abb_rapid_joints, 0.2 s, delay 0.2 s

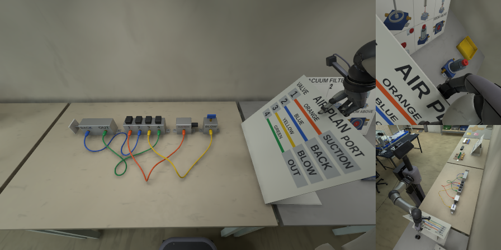R joints 146 54 25 66 -76 -89 84, 487 -472 1145, 0 32 -95, 0 -95 -32, 39, tips 12 13 104, 20 65 105, 5 65 105, -9 34 53. Torso joints 823. Base. Head 0 49. Camera 127 -2 1494, 66 0 -75, 0 -100 0
MoveAbsJ [146.3,54.1,25.2,65.6,-76.3,-88.5,83.9], vmax, fine, tool0;
g_MoveTo 39.4;
Set_thumb [12.4,13.1,104.3];
Set_index [19.7,65.0,105.0];
Set_middle [5.0,65.2,105.2];
Set_ring [-8.5,33.7,53.3];
Set_torso [823.1];
Set_base [0.0,0.0,0.0];
Set_head [0.1,48.7];

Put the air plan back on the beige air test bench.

MoveAbsJ [146.2,54.5,25.1,66.2,-76.3,-88.0,84.5], vmax, fine, tool0;
g_MoveTo 25.3;
Set_thumb [12.5,20.5,104.4];
Set_index [19.7,57.8,105.0];
Set_middle [5.0,56.3,105.2];
Set_ring [-8.5,33.7,55.3];
Set_base [-0.1,0.0,0.0];
Set_head [0.2,48.7];
